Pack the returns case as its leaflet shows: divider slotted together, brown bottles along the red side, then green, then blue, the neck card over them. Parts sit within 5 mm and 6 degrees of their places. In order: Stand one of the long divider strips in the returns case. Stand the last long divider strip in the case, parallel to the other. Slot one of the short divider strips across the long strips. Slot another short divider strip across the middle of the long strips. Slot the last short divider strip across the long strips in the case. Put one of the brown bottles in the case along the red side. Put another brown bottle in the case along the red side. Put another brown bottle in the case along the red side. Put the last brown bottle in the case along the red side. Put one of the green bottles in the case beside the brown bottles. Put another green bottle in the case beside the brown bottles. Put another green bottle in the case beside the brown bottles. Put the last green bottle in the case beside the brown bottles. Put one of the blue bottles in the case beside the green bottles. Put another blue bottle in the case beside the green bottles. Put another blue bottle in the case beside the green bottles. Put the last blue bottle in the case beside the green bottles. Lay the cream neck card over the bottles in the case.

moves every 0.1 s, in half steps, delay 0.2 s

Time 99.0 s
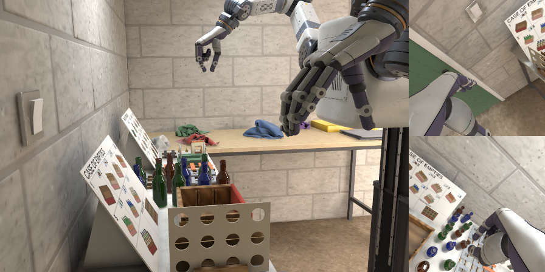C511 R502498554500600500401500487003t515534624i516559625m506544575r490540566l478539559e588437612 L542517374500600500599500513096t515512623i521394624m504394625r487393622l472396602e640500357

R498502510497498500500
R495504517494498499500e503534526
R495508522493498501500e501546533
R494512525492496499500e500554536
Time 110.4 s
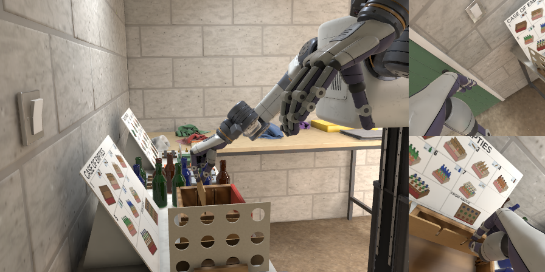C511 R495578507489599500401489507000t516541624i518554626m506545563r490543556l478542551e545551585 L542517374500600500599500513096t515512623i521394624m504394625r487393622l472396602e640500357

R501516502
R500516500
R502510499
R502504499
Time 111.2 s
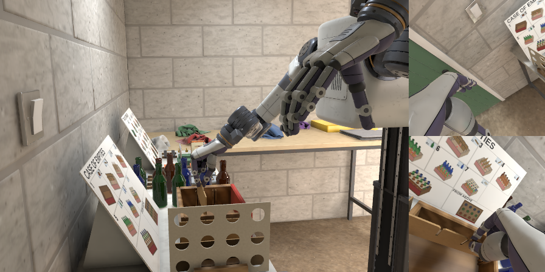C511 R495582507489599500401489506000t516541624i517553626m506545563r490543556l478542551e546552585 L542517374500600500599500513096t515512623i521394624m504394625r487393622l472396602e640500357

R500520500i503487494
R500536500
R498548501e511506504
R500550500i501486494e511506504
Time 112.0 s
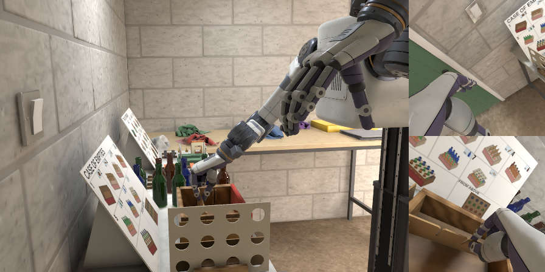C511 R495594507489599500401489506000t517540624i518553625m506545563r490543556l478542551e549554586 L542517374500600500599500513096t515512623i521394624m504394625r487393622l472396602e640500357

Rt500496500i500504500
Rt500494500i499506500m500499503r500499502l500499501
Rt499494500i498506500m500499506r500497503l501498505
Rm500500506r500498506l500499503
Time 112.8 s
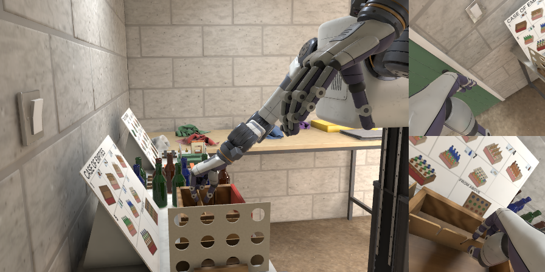C511 R495594507489599500401489506005t516533624i516561626m506545570r490540562l478540556e549554586 L542517374500600500599500513096t515512623i521394624m504394625r487393622l472396602e640500357

R503448475498484501500m500500502r500500502
R505462455497468503500r500500502l500500501
R507484438495454504500r500500502e480484503
R508498430494446505500m500499501r500500502e480482503
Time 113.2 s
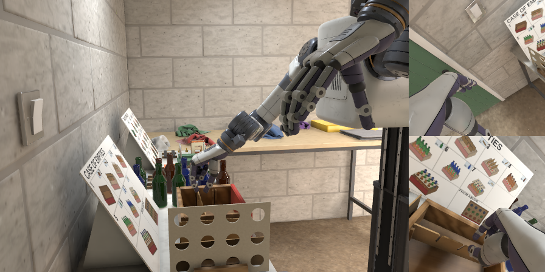C511 R496584502488599497401488495004t515534624i516560625m506545573r490540564l478539559e546552585 L542517374500600500599500513096t515512623i521394624m504394625r487393622l472396602e640500357

R506502428493446503500e480484501
R508500427491446505500m500499501e479486496
R507500425491444505500
R507500425492444506500
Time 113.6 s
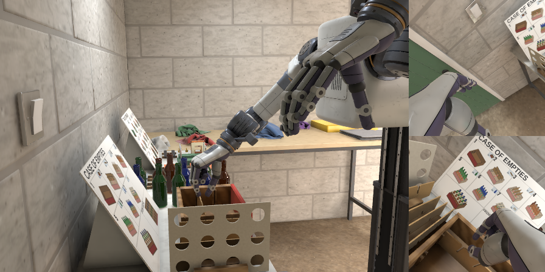C511 R497584487487598488410484459003t515534624i516560625m506544574r490540566l478539559e541549585 L542517374500600500599500513096t515512623i521394624m504394625r487393622l472396602e640500357

R507500425492446506500
R507502425493446503500
R507502425493444503500
R505500427493444503500
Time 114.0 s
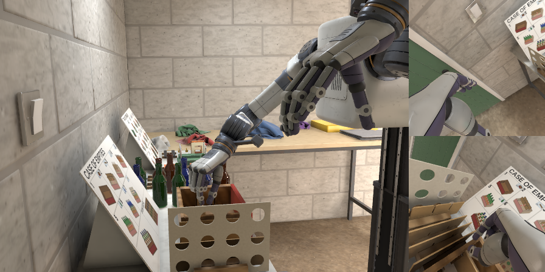C511 R499584471490597479434478429003t515534624i516560625m506544574r490540566l478539559e534545581 L542517374500600500599500513096t515512623i521394624m504394625r487393622l472396602e640500357

R507500425491446505500e438448458
R506500424491446505500e432436447
R505500427493446503500e429424437
R503500436494452505500e436424430
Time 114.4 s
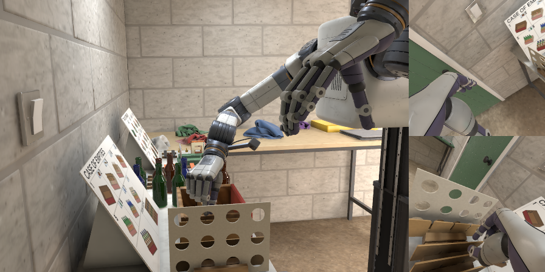C511 R501584455497596472467472410003t515534624i516560625m506544574r490540566l478539559e522535572 L542517374500600500599500513096t515512623i521394624m504394625r487393622l472396602e640500357

R499502444494458505500e456446435
R499506454495466504500e483488444
R502516468496478501500e503520462
R503524482497488500500e510528477
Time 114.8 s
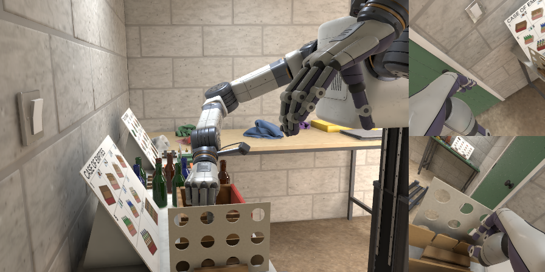C511 R501584443503595468496469405003t515534624i516560625m506544574r490540566l478539559e513525559 L542518374500600500599500513096t515512623i521394624m504394625r487393622l472396602e640500357

R501520494
hold
R500500500
hold
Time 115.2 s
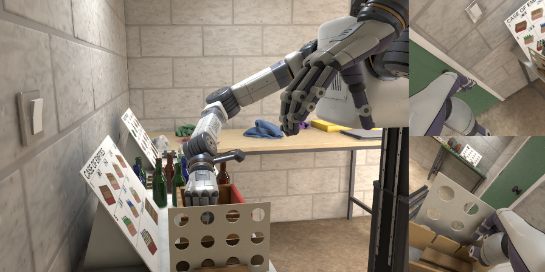C511 R501588441505594468501467405003t515534624i516560625m506544574r490540566l478539559e514528556 L542517374500600500599500513096t515512623i521394624m504394625r487393622l472396602e640500357

hold
R501510502
R501524502
R500534500
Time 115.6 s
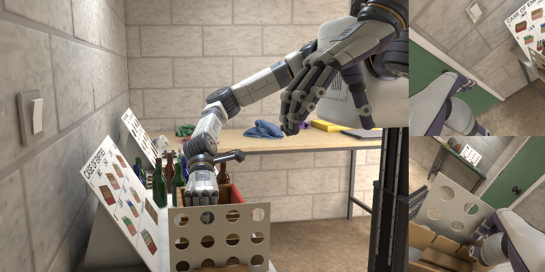C511 R502588441505594468501467405003t515534624i516560625m506544574r490540566l478539559e515529556 L542517374500600500599500513096t515512623i521394624m504394625r487393622l472396602e640500357

R500534500501500502500t500501500i500498500
R500526500t499504500i500495500
R500514500
Rt500504500i501495500
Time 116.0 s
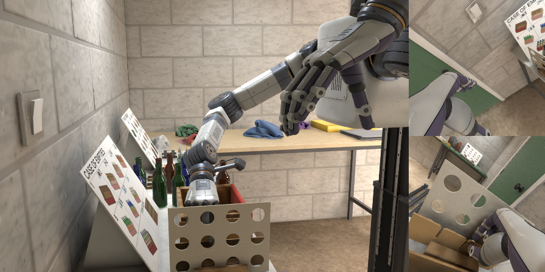C511 R502595441504595468501468405001t515535624i516558626m506544574r490540566l478539559e517533555 L542517374500600500599500513096t515512623i521394624m504394625r487393622l472396602e640500357

Rt500504500i500495500
Rt500504500i500495500
Rt500501500i500497499
Rt501506498i501492497m500500499r500500499l501500499
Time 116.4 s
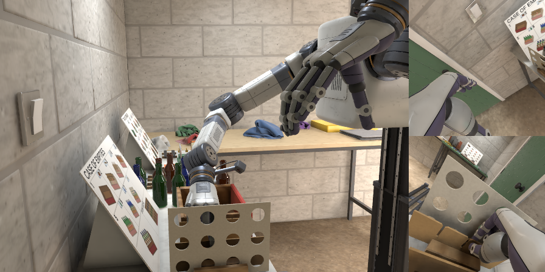C511 R502595441504595468501468405000t515539625i516554626m506544574r490540566l478539559e517533555 L542517374500600500599500513096t515512623i521394624m504394625r487393622l472396602e640500357

R500496500t501511495i502488495m500500497r500500497l501500497
R500482500t502514494i503486494
R500462500m500500497r500500497l501500497
R500442500t502514495m500500497r500500497l501500498e480460511
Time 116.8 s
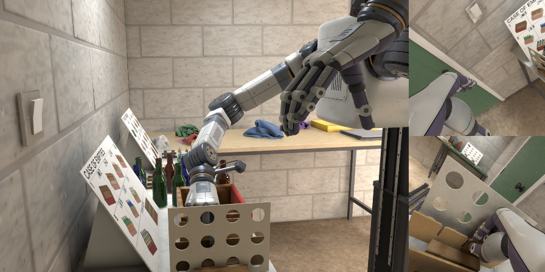C511 R502594441504595468501468405000t515539624i517552625m506544572r490540564l479539557e516533555 L542517374500600500599500513096t515512623i521394624m504394625r487393622l472396602e640500357

R501426504i501486495m500500497l500500498e476444514
R497414518507500499500m500500497r500500497l500500498
R496414534513502500500
R499428547514514499500m500500497r500501497l500501498
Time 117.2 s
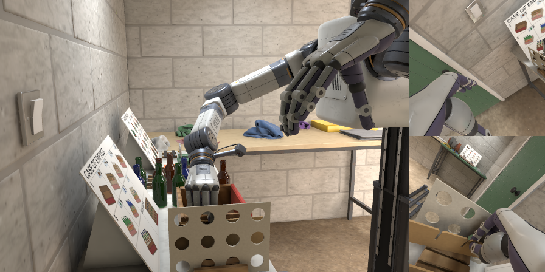C511 R501580442504595470501470405000t515540624i517552626m506544568r490540560l479539555e512522558 L542517374500600500599500513096t515512623i521394624m504394625r487393622l472396602e640499357

R505454557510528497500
R510480567507540497500m500500497l500501498
R512494570506548495500m500501498r499501498
R512500572505554496500
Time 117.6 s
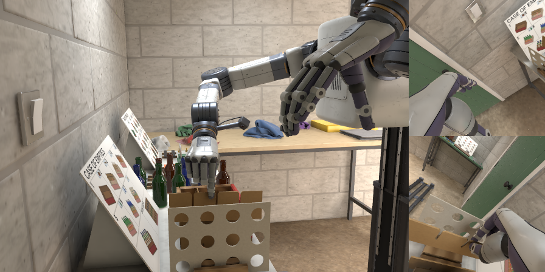C511 R502569454500597477484477404000t514539624i517552626m506544565r490541558l479540552e511511569 L542518374500600500599500513096t515512623i521394624m504394625r487393622l472396602e640499357

R509500572505558496500
R508502573505558496500t503514495m500501499r500502499l500501499
R509502575505558496500
R510502577506558498500
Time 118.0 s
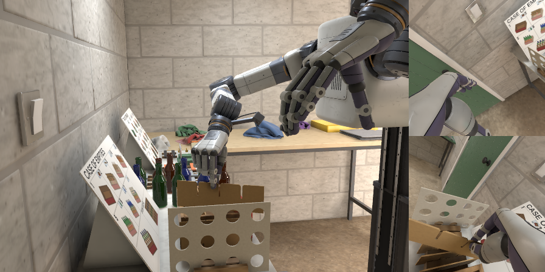C511 R504569469495598481448481417000t514539624i517552626m506545563r490542556l478541551e520522582 L542517374500600500599500513096t515512623i521394624m504394625r487393622l472396602e640499357

R510500574506556498500e528522529
R510502574505556496500e523516522
R510502574505556496500
R510504577506558495500
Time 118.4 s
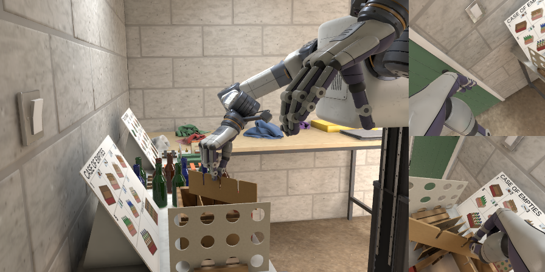C511 R506569485490599487419484444000t515539624i517552626m506545563r490543556l478542551e527527590 L542517374500600500599500513096t515512623i521394624m504394625r487393622l472396602e640500357

R510504574507556497500
R510504574507556497500
R510508567506552495500e511514501
R506518549505538496500
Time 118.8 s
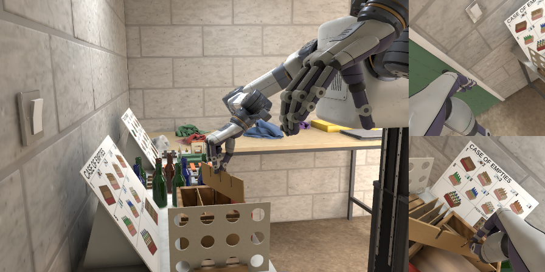C511 R508569501488599494403487480000t515539624i517552626m506545563r490543556l478542551e531531592 L542517374500600500599500513096t515512623i521394624m504394625r487393622l472396602e640500357

R503526526505520496500
R502522512503508497500
hold
hold
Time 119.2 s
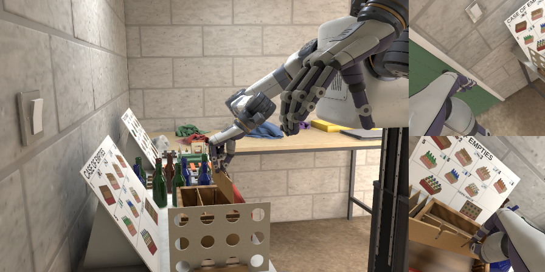C511 R509573508489599498401489498000t515539624i517552626m506545563r490543556l478542551e534533593 L542517374500600500599500513096t515512623i521394624m504394625r487393622l472396602e640500357

hold
R500502497502506506500
R500506497503510510500
R502506496503512513500
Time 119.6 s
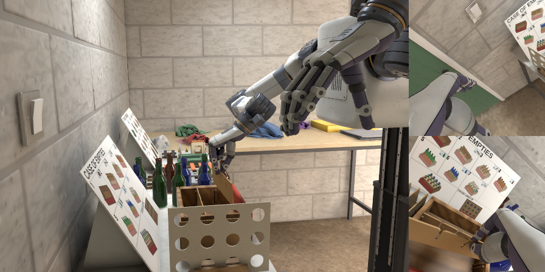C511 R509573508488599499401488500000t515539624i517552626m506545563r490543556l478542551e533534592 L542517374500600500599500513096t515512623i521394624m504394625r487393622l472396602e640500357

R500508497502512512500
R502514499501508507500
R500520500
R502516496
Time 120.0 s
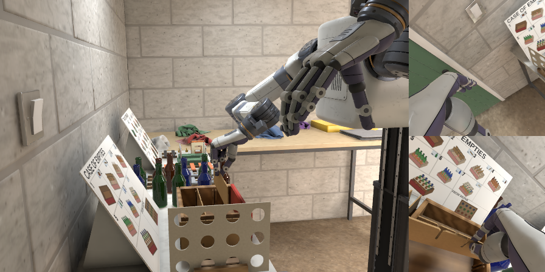C511 R508575508481598501402481507000t515539624i517552626m506545563r490543556l478542551e533538589 L542517374500600500599500513096t515512623i521394624m504394625r487393622l472396602e640500357

R501508494
R499506498496500501500t504515495i502487495
R499508506492500499500
R501506507
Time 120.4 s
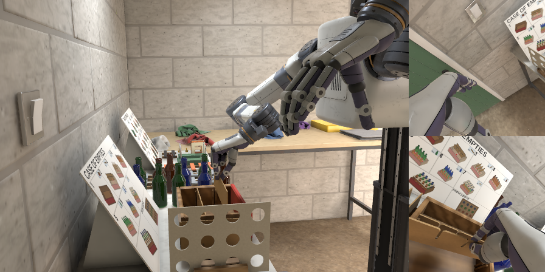C511 R509577507480598501402480507000t515539624i517552626m506545563r490543556l478542551e534539588 L542517374500600500599500513096t515512623i521394624m504394625r487393622l472396602e640500357

hold
hold
hold
hold
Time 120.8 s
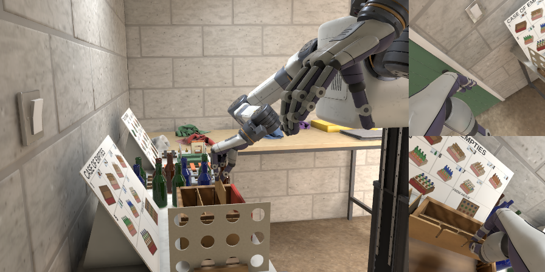C511 R509578508481598497402481508000t515540624i516552626m506545563r490543556l478542551e536538590 L542517374500600500599500513096t515512623i521394624m504394625r487393622l472396602e640500357

hold
R500500503497498500500
R498500504496494498500
R500500503
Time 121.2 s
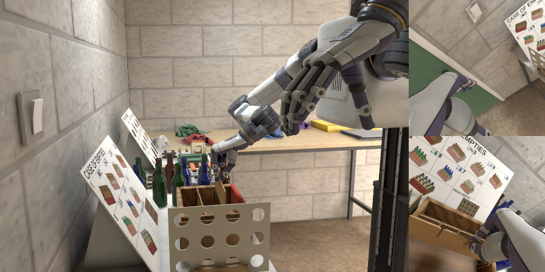C511 R509578508481598497402481507000t515540624i516552626m506545563r490543556l478542551e536538591 L542517374500600500599500513096t515512623i521394624m504394625r487393622l472396602e640500357

hold
hold
R500500500
hold
R500500500500498500500
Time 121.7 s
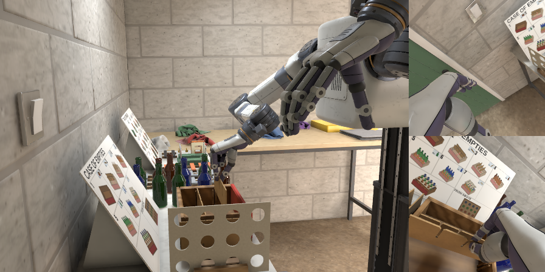C511 R508578508482598495402482505000t515540624i516552626m506545563r490543556l478542551e537537593 L542517374500600500599500513096t515512623i521394624m504394625r487393622l472396602e640500357

R500502500
R500506500
R500512500e497498500
R500516500
R498516501501500502500
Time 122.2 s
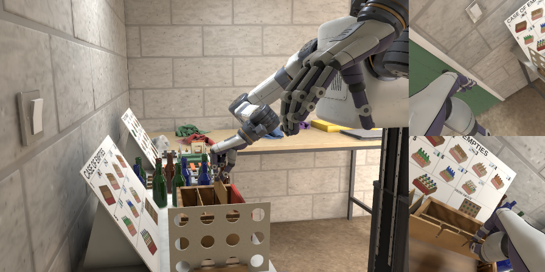C511 R509579508482598495402482505000t515540624i516552626m506545563r490543556l478542551e537537593 L542517374500600500599500513096t515512623i521394624m504394625r487393622l472396602e640500357

R501512502
R500506500
hold
R500500500
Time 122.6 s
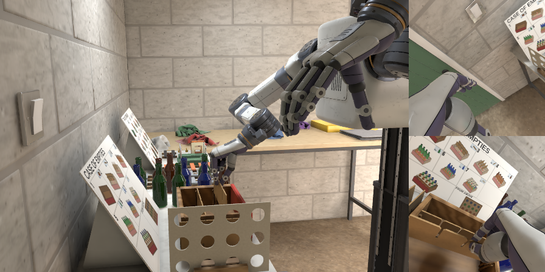C511 R509582508481598496402481504000t515540624i516552626m506545563r490543556l478542551e537538593 L542517374500600500599500513096t515512623i521394624m504394625r487393622l472396602e640500357

hold
R500502500
R500514500
R502528499
R502542499
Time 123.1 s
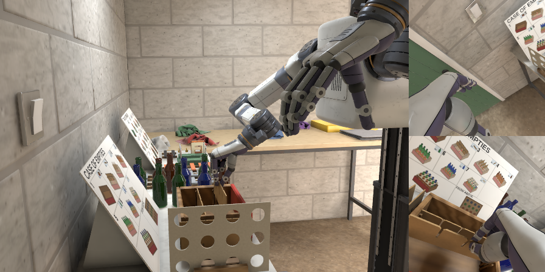C511 R508583508481598496402481504000t515540624i516552626m506545563r490543556l478542551e537538593 L542517374500600500599500513096t515512623i521394624m504394625r487393622l472396602e640500357

R500550500
R500544500
R500532500t503511496i502490496e503502500
R500516500t501504499i501497499e500498500
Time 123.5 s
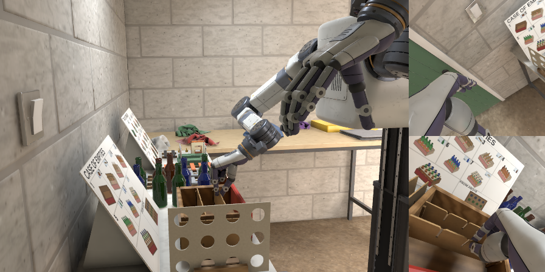C511 R509592508481598496402482504000t515540624i516552626m506545563r490543556l478542551e540541593 L542517374500600500599500513096t515512623i521394624m504394625r487393622l472396602e640500357

R500506500t500499500i500501500
Rt500497500i499503500
R500500500t500495500i499505500
Rt500492500i498509499m500498504r500498504l500499504
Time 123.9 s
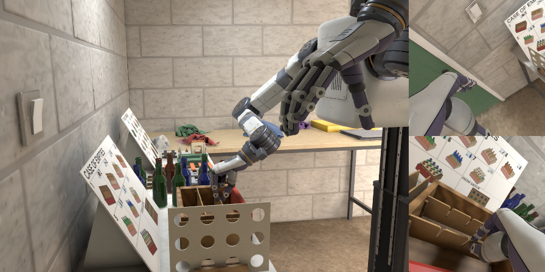C511 R509595508481598496402481504000t515538624i516554626m506545563r490543556l478542551e540541592 L542517374500600500599500513096t515512623i521394624m504394625r487393622l472396602e640499357

Rt500495500i499507500m500499504r500499504l500499503
Rt500498500m500500505r500498507l501498505
R500494500i500501500m500500503r500499504l500500503
R500486500m500498505r500500503l500500503
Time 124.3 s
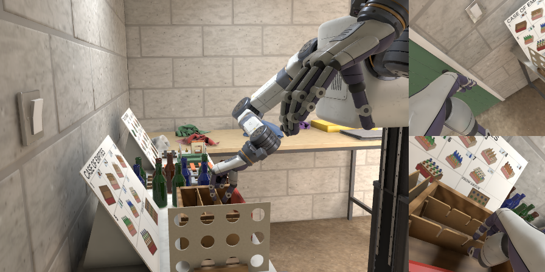C511 R509595508481598496402481504007t515532624i515562626m506544567r490541560l478540554e540541592 L542517374500600500599500513096t515512623i521394624m504394625r487393622l472396602e640499357

R500472500m500498504r500500502l500500503
R500456500m500499504r500500502l500500502
R500452500r500500502l501500501
R500462500m500501502r500500502l501500501
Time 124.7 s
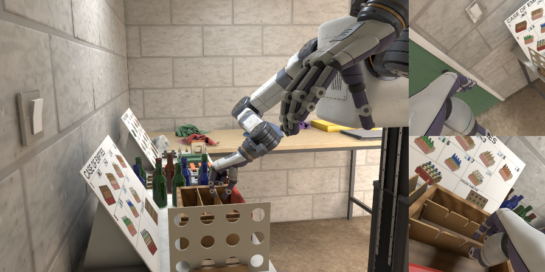C511 R509591508481598496402481504005t515532624i516562625m506542572r490541564l478540558e539540593 L542517374500600500599500513096t515512623i521394624m504394625r487393622l472396602e640500357

R498476501
Rr500499501l500499501e491490502
hold
hold
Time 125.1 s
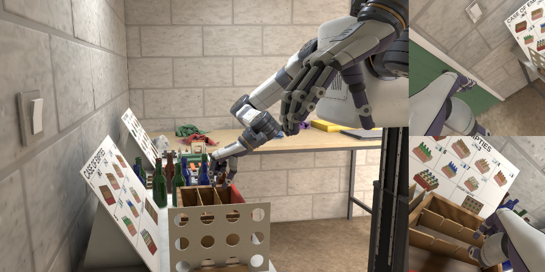C511 R509583508481598496402481504006t515532624i516562625m507543574r490541566l479540559e538538593 L542517374500600500599500513096t515512623i521394624m504394625r487393622l472396602e640500357

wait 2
Rt500495501i500506501m499500504
Rt500482503i501518503m499505522
Rt500470502i503528502m498527543
Rt501466498i506532498m499551544
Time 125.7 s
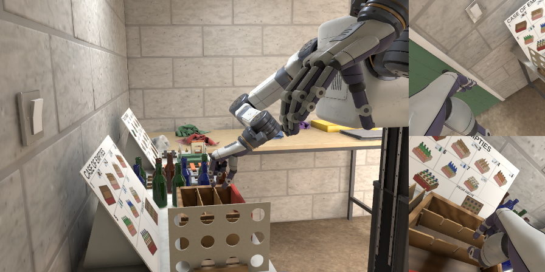C511 R509584508481598496402481504016t515526626i516569627m506543581r490540566l478539560e537538593 L542517374500600500599500513096t515512623i521394624m504394625r487393622l472396602e640499357

Rt500473496i506524497m499551527
Ri505516497m503537508
Rm502518500
hold
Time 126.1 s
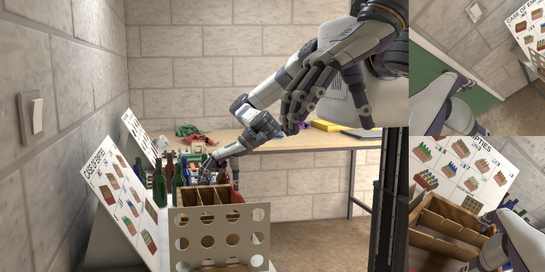C511 R509584508481598496402481504096t515490624i522604625m505598626r490540566l478539560e537538593 L542517374500600500599500513096t515512623i521394624m504394625r487393622l472396602e640499357

hold
R499486496t500515501i500488501m500488500
R500474490502496499500m500488500
R498474481502484499500t500513501i500489500m500488500
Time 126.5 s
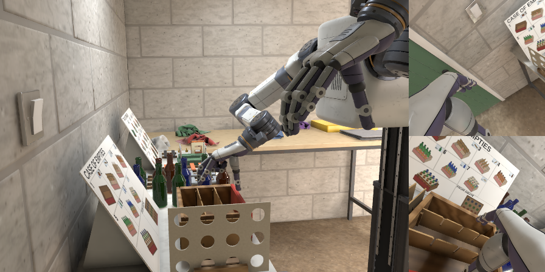C511 R508583508481598496402481504096t515492624i523602626m506603625r490540566l478539560e537538593 L542517374500600500599500513096t515512623i521394624m504394625r487393622l472396602e640499357

R497482471503470497500t500511500i501491499m500488500
R496488463505460496500t500512500i501490500m500488500
R495494455505456496500t500511500i500489500m500488500
R494498451505452496500t500510500i500488500m500488500e475472494
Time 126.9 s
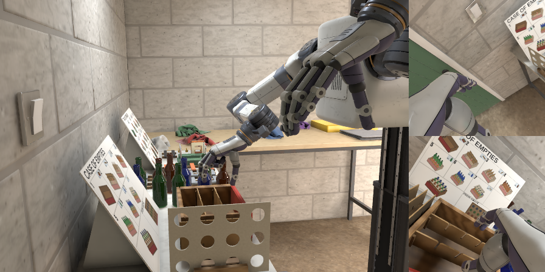C511 R508578502484599495402483486061t515510625i524586625m506586625r490540566l478539560e534534592 L542517374500600500599500513096t515512623i521394624m504394625r487393622l472396602e640499357

R494498448503450497500t500509500i500488500m500488500e475472492
R494498448503452497500t500509500i500487500m500488500e473472488
R494500448505452496500t500510500i500487500m500488500
R494500448506452498500t500511500i500494500m500492500
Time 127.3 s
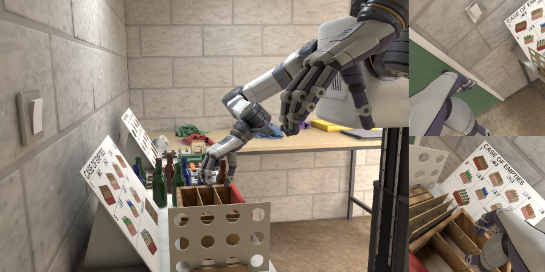C511 R507578492488599494413486453034t515521625i524571626m506571626r490540566l478539560e529529591 L542517374500600500599500513096t515512623i521394624m504394625r487393622l472396602e640500357

R494498448503452497500t500505500i500494500m500494500
R493498447503452497500t500505500
R493500447505452496500t500503499i500496499m500498499
R494500448505452496500t501508497i499495498m500495498r500501498l501500498e462458462
